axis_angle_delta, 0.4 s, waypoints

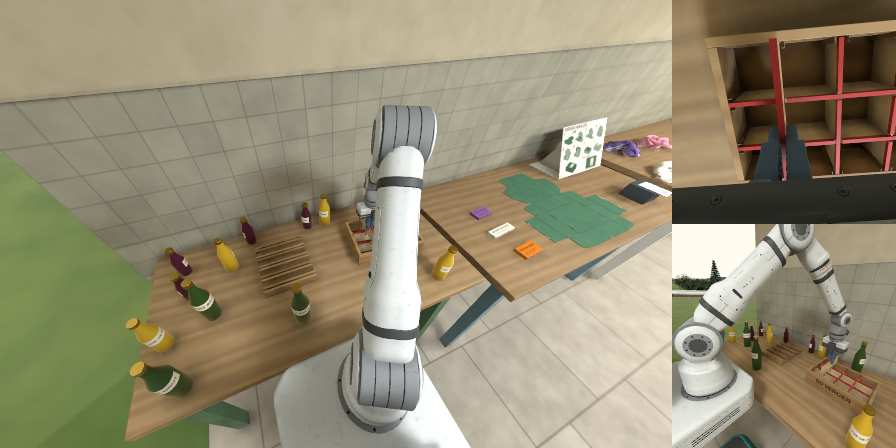R 533 -251 117, 0 0 -100, -13 -99 0, 4. Base. Camera -2 119 769, 65 -27 -71, -39 -92 0

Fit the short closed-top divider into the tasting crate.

position: -0.1 0.0 -3.6; gripper: 0.0
